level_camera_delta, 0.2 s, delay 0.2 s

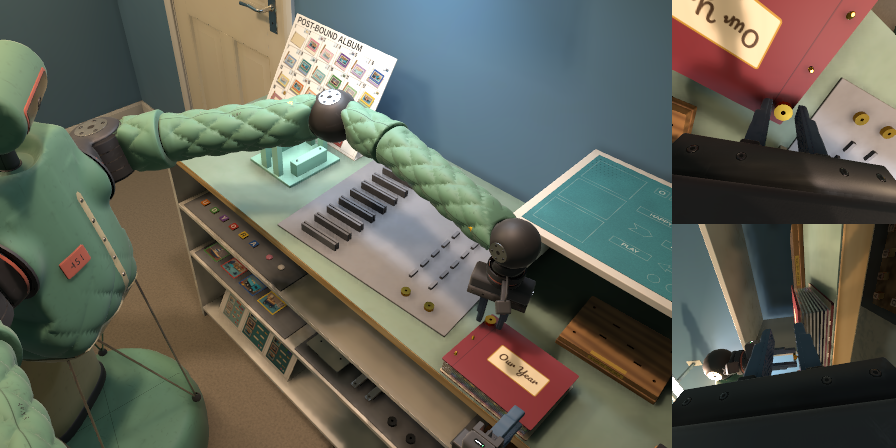R 311 878 478, 74 -1 68, 7 99 -7, 26. L 316 880 696, 0 100 0, -88 0 47, 30. Base. Camera 1758, 1 67 74, 100 -1 0

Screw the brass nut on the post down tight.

R500500500 L500500500500402499500 B500500500
